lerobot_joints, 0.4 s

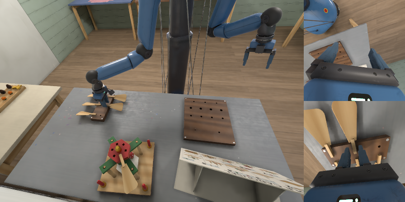R joints 73 5 83 -1 -86 38, 194 -591 33, -1 -3 -100, 94 -35 0, 27. L joints 17 -20 143 0 -112 -66, 310 287 233, 19 6 -98, 73 66 18, 94. Torso joints 818. Base. Camera 845 -347 721, -65 6 -76, 19 98 -8
{"right_j1.pos": 72.5, "right_j2.pos": 5.2, "right_j3.pos": 82.9, "right_j4.pos": -1.1, "right_j5.pos": -86.5, "right_j6.pos": 38.2, "right_grip.pos": 29, "left_j1.pos": 17.2, "left_j2.pos": -19.9, "left_j3.pos": 143.3, "left_j4.pos": -0.1, "left_j5.pos": -112.1, "left_j6.pos": -65.7, "left_grip.pos": 100, "t1.pos": 817.9, "forward.pos": 0.0, "left.pos": 0.0, "turn_left.pos": 0.0}

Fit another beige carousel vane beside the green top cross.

{"right_j1.pos": 72.5, "right_j2.pos": 5.5, "right_j3.pos": 80.3, "right_j4.pos": -1.1, "right_j5.pos": -84.1, "right_j6.pos": 38.3, "right_grip.pos": 29, "left_j1.pos": 17.2, "left_j2.pos": -19.9, "left_j3.pos": 143.3, "left_j4.pos": -0.1, "left_j5.pos": -112.1, "left_j6.pos": -65.7, "left_grip.pos": 100, "t1.pos": 817.9, "forward.pos": 0.0, "left.pos": 0.1, "turn_left.pos": 0.0}
